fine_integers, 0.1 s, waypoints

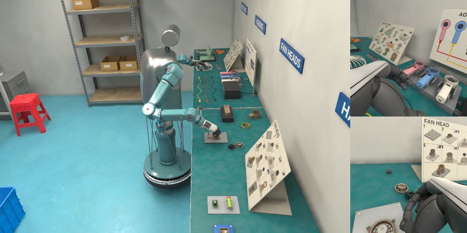R 255 -544 71, 44 30 -85, 55 -84 0, 0, tips 17 39 106, 20 51 108, 7 44 71. L 474 376 160, 54 -54 -64, -72 -69 -2, 57, tips 15 -11 125, 23 -82 125, 6 -83 125. Base. Camera -254 -1908 1045, 16 85 -50, 97 -22 -7
25506,-54351,7109,-27512,-8225,-7947,0,1747,3933,10599,1960,5059,10754,651,4359,7115,47450,37618,16032,23786,-10283,11240,5676,1530,-1082,12457,2349,-8222,12544,614,-8293,12539,0,0,0

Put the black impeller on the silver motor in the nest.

25602,-54280,7185,-27536,-8160,-7931,0,1772,4125,10487,1999,4821,10617,651,4356,6908,47633,33849,16341,23370,-11370,10407,5239,1530,-1082,12357,2449,-8222,12544,614,-8193,12539,-25,-27,-1
